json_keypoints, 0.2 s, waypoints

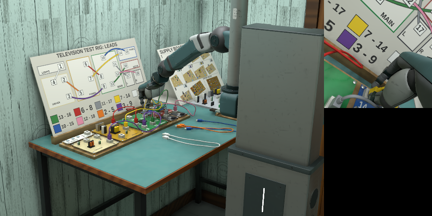R 200 776 54, 3 9 -100, 17 98 10, 1, tips 12 35 124, 17 57 126, 6 45 62. Base. Camera -1331 -525 698, 75 59 -31, 62 -79 0
{"arm": {"points": [195.9, 764.9, 173.3, 198.1, 765.3, 52.9, 201.8, 786.4, 54.9], "thumb": [12.0, 34.8, 124.2], "index": [16.7, 57.1, 125.8], "middle": [6.3, 45.4, 62.2]}, "base": [0.0, 0.0, 0.000]}

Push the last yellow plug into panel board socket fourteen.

{"arm": {"points": [195.1, 765.7, 164.4, 196.6, 766.2, 44.0, 200.3, 785.7, 45.8], "thumb": [16.3, 53.6, 118.2], "index": [19.3, 38.3, 118.2], "middle": [6.3, 45.4, 62.3]}, "base": [0.1, 0.0, 0.000]}
